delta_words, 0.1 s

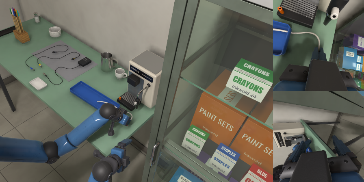R 23 970 581, 42 56 72, -4 80 -60, 94. L 17 1016 795, 41 81 41, 81 -11 -58, 6. Camera 1047, 5 70 71, 100 -7 0

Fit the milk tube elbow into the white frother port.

R right 0 L right 1 up 32 away 2 tipnear 5 ccw 4 tipright 2 close 6
